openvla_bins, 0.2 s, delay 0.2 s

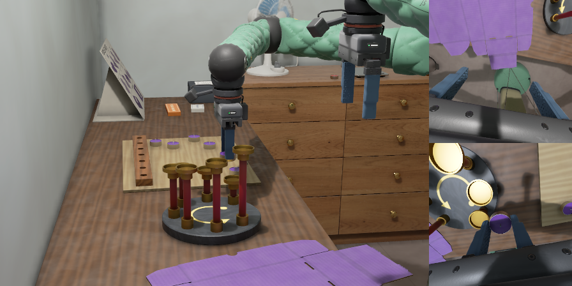R 31 19 1395, 0 96 29, -15 -28 95, 36. L 247 -68 1022, 0 96 28, -8 -28 96, 110. Base. Camera 548, 0 -96 -28

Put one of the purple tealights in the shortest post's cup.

130 140 122 128 128 128 66 128 128 128 128 128 128 255 128 128 128
